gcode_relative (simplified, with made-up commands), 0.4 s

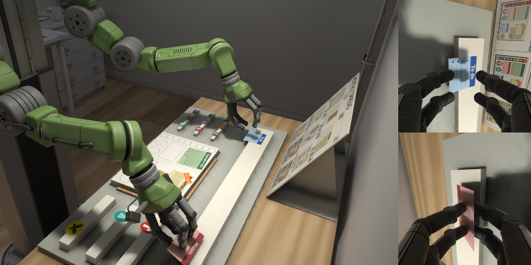R 644 -215 71, 57 0 -82, -82 0 -57, 2, tips 19 -5 146, 18 13 146, -18 13 146, -18 -3 145. L 617 304 87, 51 0 -86, 86 0 51, 29, tips 19 23 146, 18 -23 147, -18 -22 146, -18 23 147. Base. Camera 868 -663 657, -35 77 -53, 90 43 5

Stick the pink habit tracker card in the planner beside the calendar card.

T1 G91 G1 X-18.5 Y31.4 Z16.9 A-0.5 B1.4 C0.4 S0.0
T1 M100 (thumb) 0.0 4.1 -1.2
T1 M100 (index) 0.0 -5.4 -2.0
T1 M100 (middle) 0.0 -5.4 -2.0
T1 M100 (ring) 0.0 4.8 -2.3
T2 G91 G1 X0.0 Y0.0 Z0.0 A0.0 B0.0 C0.0 S29.8
